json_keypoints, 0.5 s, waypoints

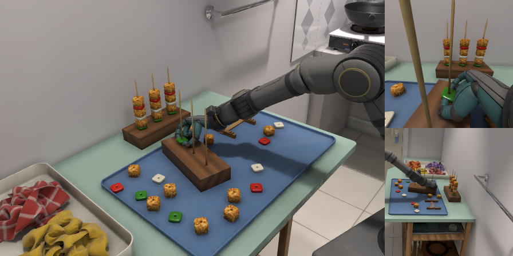R 591 267 43, 0 70 -71, 100 0 0, 12, tips 15 22 90, 14 55 91, 5 38 53. Base. Camera -141 634 578, 75 -42 -51, -51 -86 -5
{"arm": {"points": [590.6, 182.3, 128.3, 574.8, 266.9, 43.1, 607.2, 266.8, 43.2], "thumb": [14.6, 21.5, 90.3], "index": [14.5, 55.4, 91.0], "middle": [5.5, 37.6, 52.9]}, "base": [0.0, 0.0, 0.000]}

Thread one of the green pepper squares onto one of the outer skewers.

{"arm": {"points": [591.2, 183.5, 126.9, 581.6, 266.7, 40.4, 601.6, 266.7, 40.4], "thumb": [13.6, 31.3, 86.2], "index": [16.7, 42.8, 85.2], "middle": [5.5, 37.5, 53.0]}, "base": [0.0, 0.2, 0.000]}
